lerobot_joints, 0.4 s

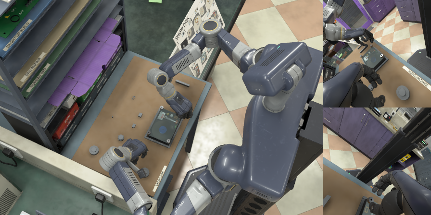R joints 25 76 -95 88 110 -99 -112, 337 -79 952, 0 1 -100, -100 5 0, 22, tips 15 29 124, 24 65 125, 6 65 125, -10 40 66, -21 39 60. L joints 64 84 -98 95 119 -71 -76, 403 202 984, 0 0 -100, 17 99 0, 24, tips 15 -27 124, 24 -66 125, 7 -66 125, -10 -40 66, -21 -39 60. Torso joints 637. Base. Camera 129 654 2359, 18 -45 -88, -91 -42 3
{"right_j1.pos": 24.5, "right_j2.pos": 75.6, "right_j3.pos": -95.2, "right_j4.pos": 87.6, "right_j5.pos": 110.0, "right_j6.pos": -98.6, "right_j7.pos": -112.2, "right_grip.pos": 23, "right_thumb_x.pos": 15.2, "right_thumb_y.pos": 28.5, "right_thumb_z.pos": 124.5, "right_index_x.pos": 23.5, "right_index_y.pos": 65.3, "right_index_z.pos": 125.1, "right_middle_x.pos": 6.3, "right_middle_y.pos": 65.5, "right_middle_z.pos": 125.3, "right_ring_x.pos": -10.1, "right_ring_y.pos": 40.2, "right_ring_z.pos": 66.2, "right_little_x.pos": -21.4, "right_little_y.pos": 38.9, "right_little_z.pos": 59.7, "left_j1.pos": 63.9, "left_j2.pos": 83.5, "left_j3.pos": -97.7, "left_j4.pos": 95.4, "left_j5.pos": 118.6, "left_j6.pos": -71.0, "left_j7.pos": -75.9, "left_grip.pos": 25, "left_thumb_x.pos": 15.3, "left_thumb_y.pos": -27.3, "left_thumb_z.pos": 124.0, "left_index_x.pos": 24.3, "left_index_y.pos": -66.4, "left_index_z.pos": 125.2, "left_middle_x.pos": 6.6, "left_middle_y.pos": -66.2, "left_middle_z.pos": 124.7, "left_ring_x.pos": -9.8, "left_ring_y.pos": -40.2, "left_ring_z.pos": 66.0, "left_little_x.pos": -21.0, "left_little_y.pos": -38.9, "left_little_z.pos": 59.8, "t1.pos": 637.4, "forward.pos": 0.0, "left.pos": 0.0, "turn_left.pos": 0.0}

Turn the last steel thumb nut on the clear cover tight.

{"right_j1.pos": 15.6, "right_j2.pos": 81.9, "right_j3.pos": -103.8, "right_j4.pos": 85.3, "right_j5.pos": 111.0, "right_j6.pos": -99.6, "right_j7.pos": -130.2, "right_grip.pos": 23, "right_thumb_x.pos": 15.3, "right_thumb_y.pos": 28.4, "right_thumb_z.pos": 124.5, "right_index_x.pos": 23.4, "right_index_y.pos": 65.5, "right_index_z.pos": 125.1, "right_middle_x.pos": 6.3, "right_middle_y.pos": 65.4, "right_middle_z.pos": 125.3, "right_ring_x.pos": -10.2, "right_ring_y.pos": 40.5, "right_ring_z.pos": 66.0, "right_little_x.pos": -21.0, "right_little_y.pos": 39.1, "right_little_z.pos": 59.1, "left_j1.pos": 63.8, "left_j2.pos": 83.5, "left_j3.pos": -97.7, "left_j4.pos": 95.4, "left_j5.pos": 118.6, "left_j6.pos": -71.0, "left_j7.pos": -75.8, "left_grip.pos": 25, "left_thumb_x.pos": 15.6, "left_thumb_y.pos": -26.7, "left_thumb_z.pos": 124.0, "left_index_x.pos": 24.2, "left_index_y.pos": -66.3, "left_index_z.pos": 125.2, "left_middle_x.pos": 6.3, "left_middle_y.pos": -66.7, "left_middle_z.pos": 124.7, "left_ring_x.pos": -9.9, "left_ring_y.pos": -40.3, "left_ring_z.pos": 65.2, "left_little_x.pos": -20.8, "left_little_y.pos": -38.8, "left_little_z.pos": 59.8, "t1.pos": 637.6, "forward.pos": -0.2, "left.pos": -0.2, "turn_left.pos": 0.0}
